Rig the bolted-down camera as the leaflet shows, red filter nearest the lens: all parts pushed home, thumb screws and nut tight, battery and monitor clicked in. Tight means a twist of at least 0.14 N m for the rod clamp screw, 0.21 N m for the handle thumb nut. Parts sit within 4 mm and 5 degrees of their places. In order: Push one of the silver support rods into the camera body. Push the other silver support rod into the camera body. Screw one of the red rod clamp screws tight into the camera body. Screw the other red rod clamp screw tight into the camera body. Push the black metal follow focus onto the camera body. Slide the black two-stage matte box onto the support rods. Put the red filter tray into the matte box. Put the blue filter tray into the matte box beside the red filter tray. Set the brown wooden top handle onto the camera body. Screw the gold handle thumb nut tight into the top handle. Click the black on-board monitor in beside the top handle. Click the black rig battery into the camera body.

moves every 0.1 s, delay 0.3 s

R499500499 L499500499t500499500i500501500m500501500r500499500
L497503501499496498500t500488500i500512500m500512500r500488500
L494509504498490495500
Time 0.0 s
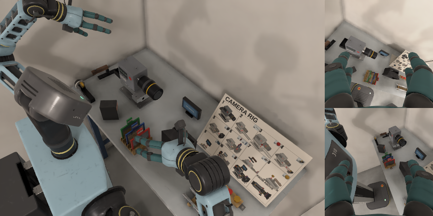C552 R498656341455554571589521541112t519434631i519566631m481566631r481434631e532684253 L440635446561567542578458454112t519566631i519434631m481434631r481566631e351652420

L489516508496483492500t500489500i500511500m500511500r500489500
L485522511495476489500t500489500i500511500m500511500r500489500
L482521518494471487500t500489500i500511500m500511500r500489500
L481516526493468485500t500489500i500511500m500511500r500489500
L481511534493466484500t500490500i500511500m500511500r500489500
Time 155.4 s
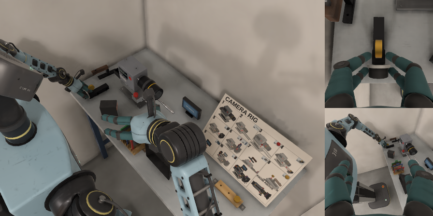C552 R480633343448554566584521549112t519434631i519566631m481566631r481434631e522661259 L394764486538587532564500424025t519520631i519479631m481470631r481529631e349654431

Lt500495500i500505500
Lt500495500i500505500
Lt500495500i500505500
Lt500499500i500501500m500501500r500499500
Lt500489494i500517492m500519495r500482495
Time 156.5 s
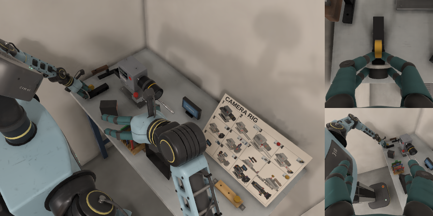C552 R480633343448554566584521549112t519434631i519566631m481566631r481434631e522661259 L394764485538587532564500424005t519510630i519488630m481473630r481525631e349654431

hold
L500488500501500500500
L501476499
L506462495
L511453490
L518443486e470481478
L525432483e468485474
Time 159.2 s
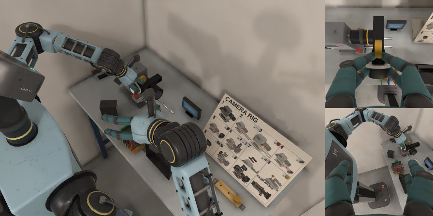C552 R480633343448554566584521549112t519434631i519566631m481566631r481434631e522661259 L475701435537587532566500424005t519509630i519488630m481473630r481525630e382645442

L534572476
L522571484e533534477
L510563493
L500551499
L495535502
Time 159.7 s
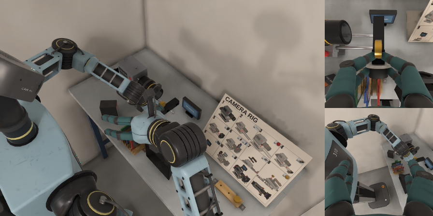C552 R480633343448554566584521549112t519434631i519566631m481566631r481434631e522661259 L495729423537587532566500425005t519509630i519488630m481473630r481525630e407660435

L494520503
hold
L497502501
hold
hold
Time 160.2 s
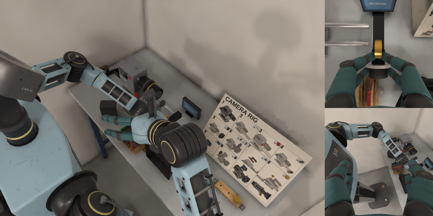C552 R480633342448554566584521549112t519434631i519566631m481566631r481434631e522661259 L498749421537587532565500424005t519509630i519488630m481473630r481525630e413669430

hold
hold
hold
L497498501
hold
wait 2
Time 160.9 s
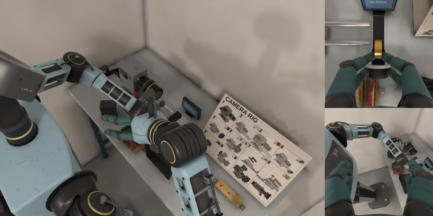C552 R480633343448554566584521549112t519434631i519566631m481566631r481434631e522661259 L497750421537587532565500424005t519509630i519488630m481473630r481525630e412669430

hold
L499499501500501500500
L498499503500502501500
L497499505499504501500
L497499507499505502500
L496499507499505501500
L495499506499503501500
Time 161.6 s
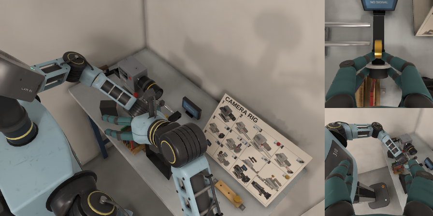C552 R480633343448554566584521549112t519434631i519566631m481566631r481434631e522661259 L497750422537587531565500424005t519509630i519488630m481473630r481525630e412669430

L495499505
L495499504
L496499503
L495499500
hold
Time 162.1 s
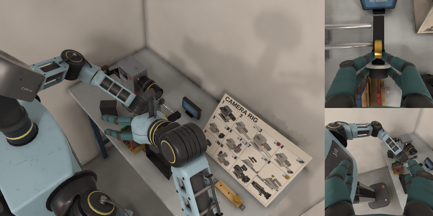C552 R480633343448554566584521549112t519434631i519566631m481566631r481434631e522661259 L496750424537589528560500420005t519509630i519488630m481473630r481525630e410667431

L497499498500498500500
L498498498500496500500
L499498498500494500500
L499499500501494500500
L498499503
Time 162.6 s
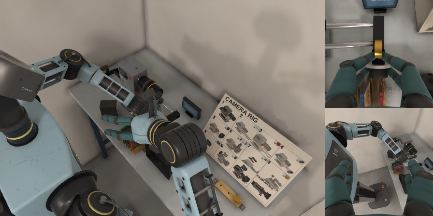C552 R480633343448554566584521549112t519434631i519566631m481566631r481434631e522661259 L495750425537589528560500420005t519509630i519488630m481473630r481525630e409667432

L496499505
L495499505
L496499504
hold
hold
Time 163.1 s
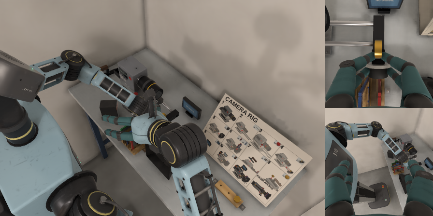C552 R480633342448554566584521549112t519434631i519566631m481566631r481434631e522661259 L494750426535589531566500424005t519509630i519488630m481473630r481525630e410668431

hold
L492498507t500475486i500540469
L484498515
L479498522
L477498524
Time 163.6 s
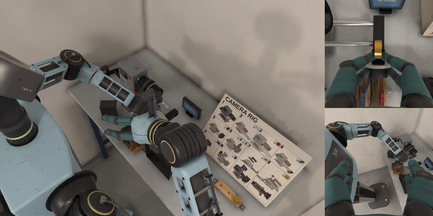C552 R480633343448554566584521549112t519434631i519566631m481566631r481434631e522661259 L494750427535589531566500424005t519509630i519488630m481473630r481525630e409668432

L477498524
L477499524
L477499524
L477498524
L477498524
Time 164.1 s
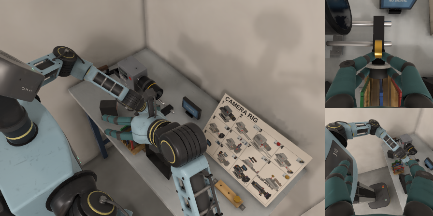C552 R480633343448554566584521549112t519434631i519566631m481566631r481434631e522661259 L486750435535589531566500424005t519509630i519488630m481473630r481525630e401666435

L477498524e481490506
L477498524
L477498524
L477498524
L478499523
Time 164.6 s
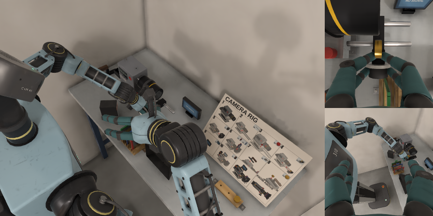C552 R480633343448554566584521549112t519434631i519566631m481566631r481434631e522661259 L477750445535589530566500425005t519509630i519488630m481473630r481525630e392663438

L481499519
L486499514
L490498509
L493498506
L495498503
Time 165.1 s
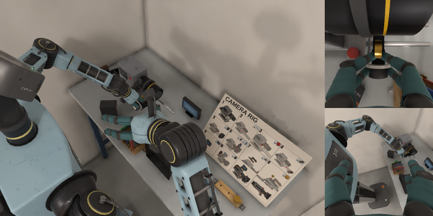C552 R480633343448554566584521549112t519434631i519566631m481566631r481434631e522661259 L468750455535589530566500424005t519509630i519488630m481473630r481525630e384660439

L496499502
hold
hold
hold
hold
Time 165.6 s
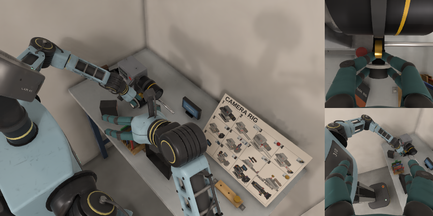C552 R480633343448554566584521549112t519434631i519566631m481566631r481434631e522661259 L466750458535589530565500424005t519510630i519488630m481474630r481525630e382659439

L498500501t500487494i500523488m500523492r500477492
L498500500t500499500i500499500m500499500r500499500
Lt500502500i500498500m500498500r500502500
Lt500504500i500496500m500496500r500504500
L499500500t500516500i500486500m500490500r500510500
Lt500526499i500478500m500482500r500519499
Lt500525499i500481501m500488501r500516500
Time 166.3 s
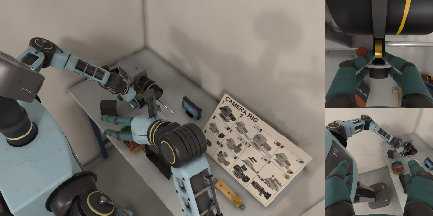C552 R480633342448554566584521549112t519434631i519566631m481566631r481434631e522661259 L466750458535589530565500424009t519512631i519487631m481472630r481527631e382660439

Lt500511499i500488500m500496500r500506500
L498497498t500505500i500487500m500499500r500502500
L494486495t500513501i500476499m500488500r500512500
L489472489499501500500t500523501i500471499m500477500r500522500
L488457478500505501500i500479500m500482500r500517500
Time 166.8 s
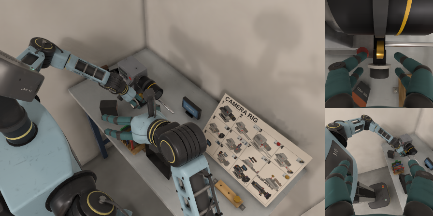C552 R480633343448554566584521549112t519434631i519566631m481566631r481434631e522661259 L466750458535589531566500425054t519538630i519468631m481458631r481544631e382660439

L491449466500511504500r500509500
L504455455500519507500
L518466447500527510500e518485504
L529478443500533512500e537490504
L534483441501536513500e546490503
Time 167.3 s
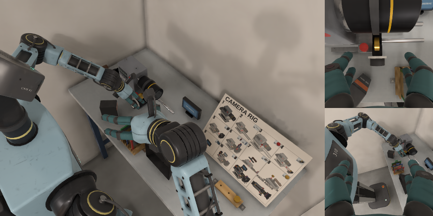C552 R480633343448554566584521549112t519434631i519566631m481566631r481434631e522661259 L463738452535589529562501421104t519560632i519439631m481440631r481561631e375654440

L534485441501536513500
L534485441500536513500
L533485442500536512500
L534485442500536512500
L534486442500536512500
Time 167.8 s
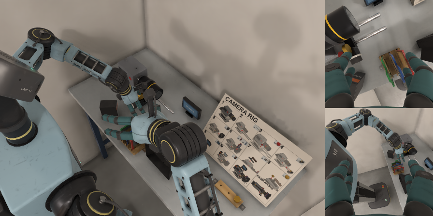C552 R480633343448554566584521549112t519434631i519566631m481566631r481434631e522661259 L473727429530594516521509403106t519561631i519439631m481439631r481561631e387650441

L535485441500535512500
L534486441500535512500
L534487441501535512500
L533491443501535511500
L530499447500532510500
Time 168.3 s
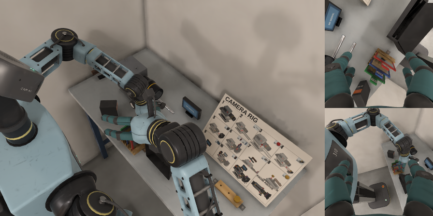C552 R480633343448554566584521549112t519434631i519566631m481566631r481434631e522661259 L488722405517598504468509406106t519561631i519439631m481439631r481561631e412647435

L521514462500523507500
L511527478500513504500
L503525492
L499515499500502499500
hold
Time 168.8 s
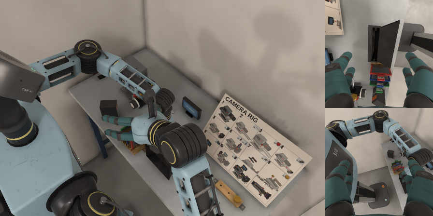C552 R480633342448554566584521549112t519434631i519566631m481566631r481434631e522661259 L501720382501600500428501431106t519561631i519439631m481439631r481561631e435648419

hold
hold
hold
L498512500
L497525500
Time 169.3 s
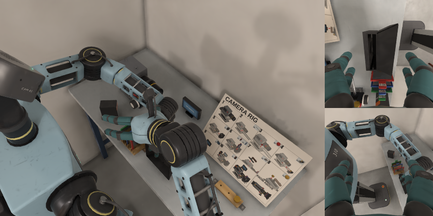C552 R480633343448554566584521549112t519434631i519566631m481566631r481434631e522661259 L502726380500600500424500435106t519561631i519439631m481439631r481561631e437652416

L497534500
L498534500
L498529500
L498521499
L498512500
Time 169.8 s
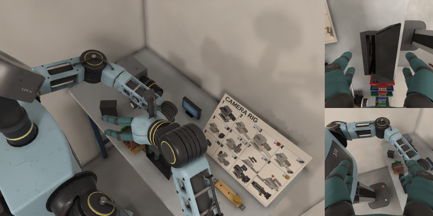C552 R480633342448554566584521549112t519434631i519566631m481566631r481434631e522661259 L502733380500600500424500435106t519561631i519439631m481439631r481561631e437655414

hold
hold
hold
hold
hold
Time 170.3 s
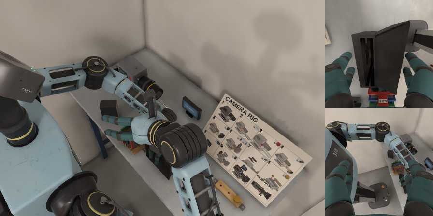C552 R480633342448554566584521549112t519434631i519566631m481566631r481434631e522661259 L502742380500600500424500435106t519561631i519439631m481439631r481561631e438660412

Lt500489500i500512500m500512500r500489500
hold
Lt500489500i500511500m500511500r500489500
Lt500490499i500510499m500511499r500490499
Lt500489500i500511500m500505500r500490500
Lt500501500i500501500m500501500r500500499
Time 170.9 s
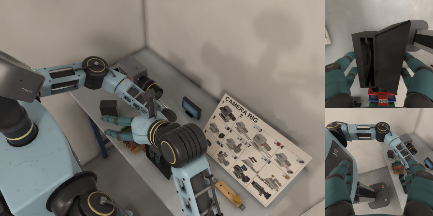C552 R480633342448554566584521549112t519434631i519566631m481566631r481434631e522661259 L502742380500600500424500435087t519551632i519448632m481448631r481552632e438660412

Lt500490500i500521500m500521500r500483500
Lt500477498i500541495m500542495r500464496
Lt500466495i500553488m500553488r500450489
Li500552487m500552487
Li500553487m500553486r500454489
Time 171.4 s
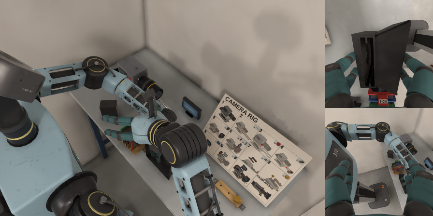C552 R480633342448554566584521549112t519434631i519566631m481566631r481434631e522661259 L502742380500600500424500435079t519547631i519451631m481451631r481547631e438660412

Lt500472496i500552487m500552487
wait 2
L498487500
L498474500
L499457500
L498445499
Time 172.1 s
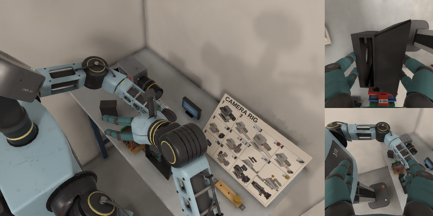C552 R480633342448554566584521549112t519434631i519566631m481566631r481434631e522661259 L502742380500600500424501435075t519543630i519451631m481451631r481543631e438660412

L498437500
L498436500
L498443500
L498454500
L498470499
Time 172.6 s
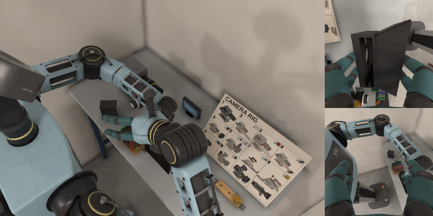C552 R480633342448554566584521549112t519434631i519566631m481566631r481434631e522661259 L502723380501600500424501435075t519542630i519451631m481451631r481543631e437651416

hold
hold
hold
hold
B503502500
